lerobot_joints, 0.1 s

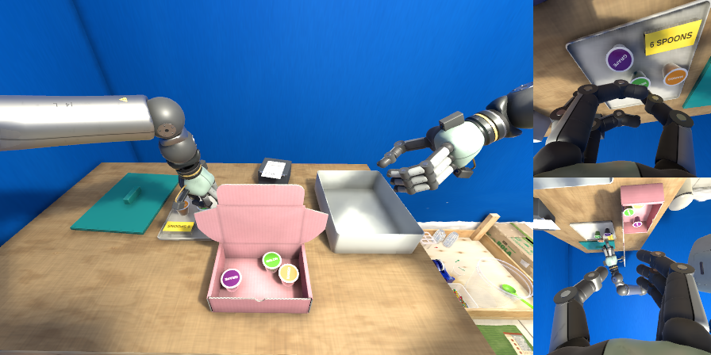R joints 135 52 -130 91 -31 70 -24, 549 -182 306, -13 81 -57, -99 -17 -1, 42, tips 0 -31 145, 23 29 147, 0 29 147, -23 29 147. L joints 124 46 -122 106 -68 6 47, 592 277 113, 28 1 -96, 18 98 6, 59, tips 0 34 145, 23 18 116, 0 -43 147, -23 19 115. Torso joints 672. Base. Camera 142 14 555, 80 13 -59, 17 -99 0
{"right_j1.pos": 134.9, "right_j2.pos": 52.3, "right_j3.pos": -130.1, "right_j4.pos": 90.8, "right_j5.pos": -30.7, "right_j6.pos": 69.9, "right_j7.pos": -23.7, "right_grip.pos": 33, "right_thumb_x.pos": 0.0, "right_thumb_y.pos": -30.6, "right_thumb_z.pos": 144.8, "right_index_x.pos": 23.0, "right_index_y.pos": 29.1, "right_index_z.pos": 146.8, "right_middle_x.pos": 0.0, "right_middle_y.pos": 29.1, "right_middle_z.pos": 146.8, "right_ring_x.pos": -23.0, "right_ring_y.pos": 29.1, "right_ring_z.pos": 146.8, "left_j1.pos": 123.7, "left_j2.pos": 45.9, "left_j3.pos": -122.4, "left_j4.pos": 105.8, "left_j5.pos": -68.1, "left_j6.pos": 5.8, "left_j7.pos": 46.8, "left_grip.pos": 47, "left_thumb_x.pos": 0.0, "left_thumb_y.pos": 34.3, "left_thumb_z.pos": 144.6, "left_index_x.pos": 23.0, "left_index_y.pos": 18.5, "left_index_z.pos": 115.9, "left_middle_x.pos": 0.0, "left_middle_y.pos": -42.6, "left_middle_z.pos": 147.1, "left_ring_x.pos": -23.0, "left_ring_y.pos": 18.8, "left_ring_z.pos": 115.5, "t1.pos": 672.2, "forward.pos": 0.0, "left.pos": 0.0, "turn_left.pos": 0.0}

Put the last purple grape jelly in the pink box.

{"right_j1.pos": 134.8, "right_j2.pos": 52.2, "right_j3.pos": -130.1, "right_j4.pos": 90.7, "right_j5.pos": -30.7, "right_j6.pos": 70.0, "right_j7.pos": -23.7, "right_grip.pos": 33, "right_thumb_x.pos": 0.0, "right_thumb_y.pos": -30.9, "right_thumb_z.pos": 144.7, "right_index_x.pos": 23.0, "right_index_y.pos": 29.2, "right_index_z.pos": 146.4, "right_middle_x.pos": 0.0, "right_middle_y.pos": 29.2, "right_middle_z.pos": 146.4, "right_ring_x.pos": -23.0, "right_ring_y.pos": 29.2, "right_ring_z.pos": 146.4, "left_j1.pos": 123.4, "left_j2.pos": 46.3, "left_j3.pos": -122.5, "left_j4.pos": 106.3, "left_j5.pos": -67.8, "left_j6.pos": 5.1, "left_j7.pos": 46.9, "left_grip.pos": 47, "left_thumb_x.pos": 0.0, "left_thumb_y.pos": 33.9, "left_thumb_z.pos": 144.6, "left_index_x.pos": 23.0, "left_index_y.pos": 18.6, "left_index_z.pos": 115.7, "left_middle_x.pos": 0.0, "left_middle_y.pos": -43.2, "left_middle_z.pos": 147.1, "left_ring_x.pos": -23.0, "left_ring_y.pos": 18.9, "left_ring_z.pos": 115.5, "t1.pos": 672.2, "forward.pos": 0.1, "left.pos": 0.0, "turn_left.pos": 0.0}
